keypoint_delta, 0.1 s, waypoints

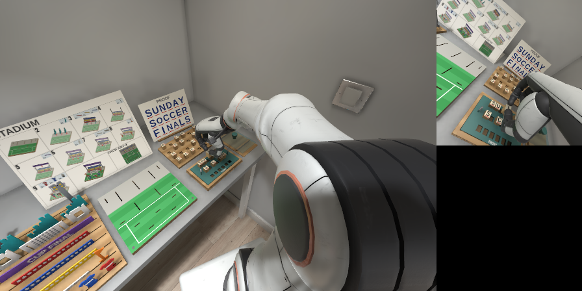R -36 549 525, -1 100 1, -70 -1 72, 2, tips 25 49 155, 26 83 157, 9 63 89, -14 60 80, -31 59 72. Camera 637, 0 70 72, 100 0 0

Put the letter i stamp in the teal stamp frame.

R510506479501500502506501495t501506497i501494497m500500501r500500500l501500500
